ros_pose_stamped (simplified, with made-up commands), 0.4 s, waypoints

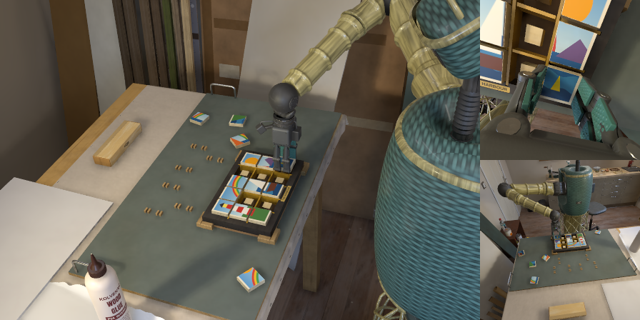R 525 -276 993, 0 0 -100, 1 -100 0, 51. Base. Camera 86 961 2073, 34 -70 -63, -92 -38 -8
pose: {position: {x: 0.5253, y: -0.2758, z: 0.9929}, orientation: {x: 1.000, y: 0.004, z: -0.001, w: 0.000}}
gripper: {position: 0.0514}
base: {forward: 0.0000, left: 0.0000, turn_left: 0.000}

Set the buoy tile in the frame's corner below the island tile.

pose: {position: {x: 0.5256, y: -0.2758, z: 0.9845}, orientation: {x: 1.000, y: 0.004, z: 0.000, w: 0.000}}
gripper: {position: 0.0456}
